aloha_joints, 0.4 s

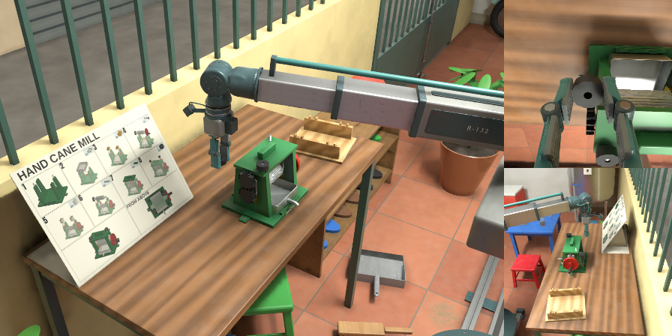R joints -22 95 160 160 0 -95 18, 770 294 166, 0 1 -100, 8 -100 -1, 31. Torso joints 637. Camera 77 1194 883, 46 -70 -55, -84 -55 0
[-0.386, 1.656, 0.160, 0.160, 0.005, -1.654, 0.311, 0.32, 0.637]

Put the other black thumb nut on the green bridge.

[-0.308, 1.699, 0.140, 0.140, 0.002, -1.695, -0.126, 0.22, 0.637]
